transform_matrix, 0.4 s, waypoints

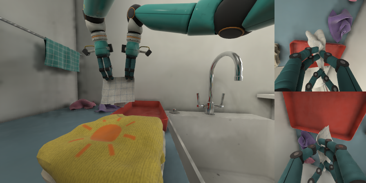R 638 10 206, 33 13 -93, -94 6 -33, 0, tips 0 -7 144, 12 2 146, -12 0 147. L 635 103 206, 31 -16 -94, 95 -3 32, 0, tips 0 7 146, 12 -11 146, -12 -7 147. Base. Head -3 3. Camera 194 -5 157, 100 -5 -5, -5 -100 0
right matrix: -0.014 -0.943 0.331 0.638 -0.990 0.060 0.128 0.010 -0.141 -0.326 -0.935 0.206; gripper: 0.000; thumb: 0.000 -0.007 0.144; index: 0.012 0.002 0.146; middle: -0.012 0.000 0.147
left matrix: 0.080 0.947 0.312 0.635 0.987 -0.031 -0.159 0.103 -0.141 0.320 -0.937 0.206; gripper: 0.000; thumb: 0.000 0.007 0.146; index: 0.012 -0.011 0.146; middle: -0.012 -0.007 0.147
base: 0.000 0.000 0.000
head: -0.051 0.050

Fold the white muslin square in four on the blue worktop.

right matrix: -0.016 -0.943 0.333 0.638 -0.990 0.062 0.127 0.010 -0.141 -0.327 -0.934 0.207; thumb: 0.000 0.020 0.127; index: 0.012 -0.018 0.134; middle: -0.012 -0.023 0.133
left matrix: 0.080 0.947 0.312 0.634 0.987 -0.031 -0.158 0.103 -0.140 0.320 -0.937 0.206; thumb: 0.000 -0.024 0.125; index: 0.012 0.011 0.134; middle: -0.012 0.018 0.133
base: 0.000 0.000 0.174
head: -0.049 0.051
